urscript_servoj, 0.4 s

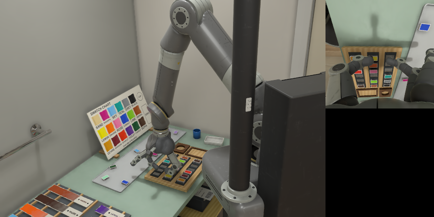R joints -40 34 -6 127 10 19 -26, 417 241 61, 4 4 -100, 74 67 5, 31, tips 0 -28 158, 30 122 159, 0 26 161, -30 122 159. Torso joints 772. Base. Camera -659 500 843, 88 -23 -41, -28 -96 -6
servoj([-0.6909, 0.5968, -0.1126, 2.2145, 0.1687, 0.3333, -0.4574])
rq_move(203)
set_thumb([0.000, -0.028, 0.158])
set_index([0.030, 0.122, 0.159])
set_middle([0.000, 0.026, 0.161])
set_ring([-0.030, 0.122, 0.159])
set_torso([0.772])
set_base([0.000, 0.000, 0.0000])

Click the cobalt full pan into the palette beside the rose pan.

servoj([-0.8691, 0.7241, -0.1752, 1.9293, 0.0992, 0.5615, -0.3361])
rq_move(204)
set_index([0.030, 0.124, 0.158])
set_middle([0.000, 0.027, 0.161])
set_ring([-0.030, 0.124, 0.157])
